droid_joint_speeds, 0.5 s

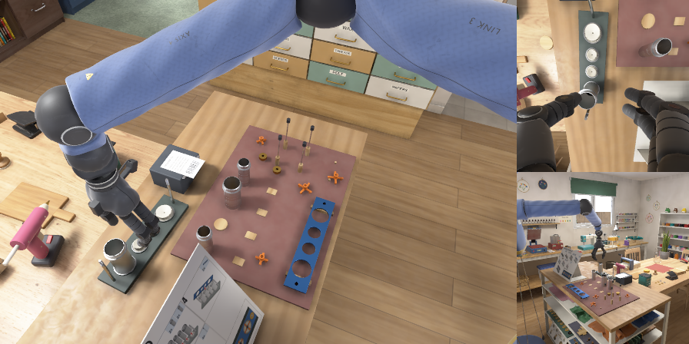R joints 95 6 -114 75 -69 10 -36, 857 86 190, 1 0 -100, -96 -27 -1, 72, tips 0 -48 176, 15 46 178, -15 46 178. Torso joints 922. Base. Camera 366 212 909, 41 -49 -77, -75 -66 2

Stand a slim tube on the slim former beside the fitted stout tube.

[0.08, 0.45, 0.03, 0.65, 0.00, -0.18, 0.16, 0.53, 0.000, 0.000, 0.000, 0.000, 0.000, 0.000, 0.000, 0.000, 0.000, 0.001, 0.000, 0.000, 0.000]
